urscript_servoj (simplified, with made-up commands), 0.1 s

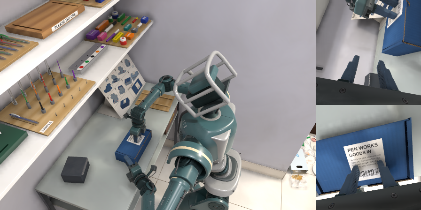R joints 77 21 -87 105 73 -91 84, 413 -26 832, 9 0 -100, -2 -100 0, 40. L joints 51 83 -102 138 -76 -37 43, 374 177 893, 80 -59 -8, -10 1 -100, 40. Torso joints 325. Base. Camera -53 819 1984, 27 -68 -68, -93 -36 -1
right: servoj([1.3468, 0.3690, -1.5153, 1.8265, 1.2760, -1.5856, 1.4622])
right: rq_move(162)
left: servoj([0.8859, 1.4423, -1.7747, 2.4074, -1.3311, -0.6468, 0.7543])
left: rq_move(162)
set_torso([0.325])
set_base([0.000, 0.000, 0.0000])

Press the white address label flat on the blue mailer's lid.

right: servoj([1.3469, 0.3751, -1.4914, 1.8377, 1.3269, -1.6057, 1.4630])
left: servoj([0.8866, 1.4431, -1.7740, 2.4086, -1.3291, -0.6458, 0.7530])
